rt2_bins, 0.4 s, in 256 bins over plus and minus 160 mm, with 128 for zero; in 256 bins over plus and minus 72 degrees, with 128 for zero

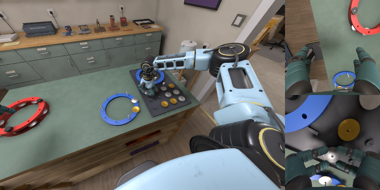R 499 -256 11, 0 0 -100, -90 -43 0, 14, tips 19 -15 108, 19 15 107, -19 15 107, -19 -15 107. L 437 342 199, 0 0 -100, 98 -21 0, 112, tips 19 66 131, 19 -66 131, -19 -66 131, -19 66 131. Base. Head -26 49. Camera 124 -34 496, 59 -29 -76, -44 -90 0

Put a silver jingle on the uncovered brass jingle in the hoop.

0 104 161 160 128 128 147 255 128 128 128 128 127 128 128 127 128 128 129 128 128 128 128 128 128 128 0 128 128 128 128 128 128 128 128 128 128 128 128 128 128 128 128 128
